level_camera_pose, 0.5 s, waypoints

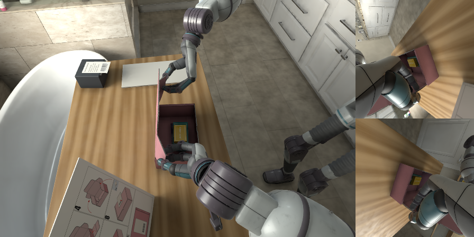R -56 574 577, -83 45 -32, 51 39 -76, 6, tips 22 41 152, 30 66 154, 6 70 153. L -47 575 278, -84 46 28, -48 -40 -78, 6, tips 22 -44 152, 30 -68 153, 6 -72 153. Base. Camera 723, -2 81 59, 100 2 0
R486644394417545468551539424006t500500500i500500500m500500500 L488644319416546528452460422006t500500500i500500500m500500500 B500500500

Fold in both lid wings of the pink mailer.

R492645390412546494522529407000t499511498i500493497m500498500 L493645324411546502483471406000t500492498i499505498m500502499
